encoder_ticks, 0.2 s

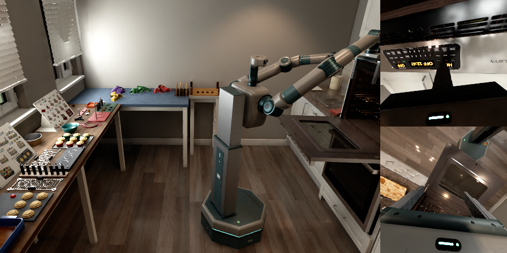R joints -21 142 34 57 132 -115 2, 523 -501 620, 0 0 -100, 0 100 0, 128. L joints 121 -14 -107 36 -151 13 -85, 873 -274 732, 80 -57 20, 58 81 0, 0. Torso joints 747. Base. Camera -1117 -1617 1057, 35 84 -42, 92 -39 1
1812,3669,2432,2696,3553,741,2075,128,3422,1889,829,2459,332,2199,1085,0,747,0,0,2048

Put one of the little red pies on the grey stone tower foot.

1813,3668,2432,2697,3553,741,2075,128,3426,1941,881,2572,269,2263,1102,0,747,0,0,2048
